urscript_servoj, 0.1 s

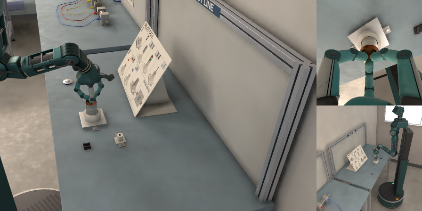R joints 41 -13 121 28 -79 137, 315 -138 102, 0 0 -100, -100 -7 0, 8, tips 0 -13 136, 10 6 136, -10 6 136. Torso joints 840. Base. Camera -298 -1124 887, 58 57 -58, 72 -69 4
servoj([0.7156, -0.2225, 2.1128, 0.4832, -1.3835, 2.3852])
rq_move(242)
set_thumb([0.000, -0.013, 0.136])
set_index([0.010, 0.006, 0.136])
set_middle([-0.010, 0.006, 0.136])
set_torso([0.840])
set_base([0.000, 0.000, 0.0000])

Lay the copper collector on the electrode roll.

servoj([0.7207, -0.2230, 2.1060, 0.4867, -1.3793, 2.3792])
rq_move(255)
set_thumb([0.000, -0.011, 0.135])
set_index([0.007, 0.004, 0.134])
set_middle([-0.007, 0.004, 0.134])
set_base([0.000, 0.000, 0.0003])
